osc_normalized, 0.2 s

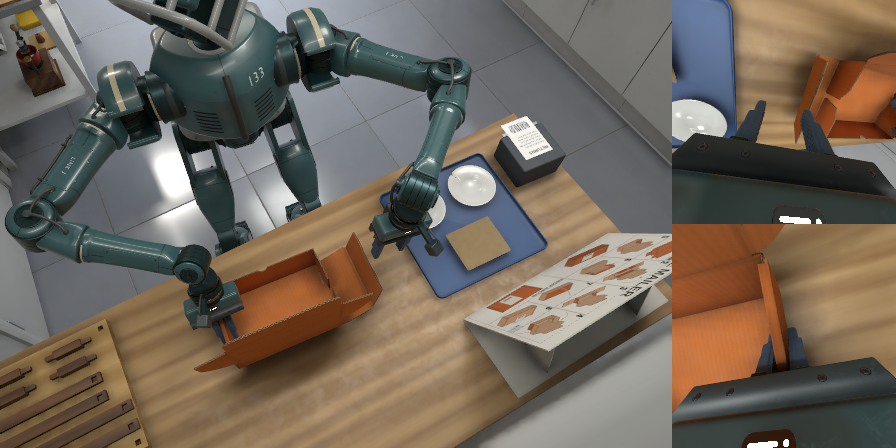R 542 -175 24, 49 3 -87, 5 -100 0, 13. L 518 203 129, 0 -21 -98, 3 -98 21, 50. Base. Camera 910 -34 1121, -44 14 -89, 36 93 -3

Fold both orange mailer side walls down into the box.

[0.000, 0.000, 0.000, 0.000, 0.000, 0.000, 0.76, -0.007, 0.007, -0.094, -0.028, -0.007, -0.001, 0.09, 0.000, 0.000, 0.000]
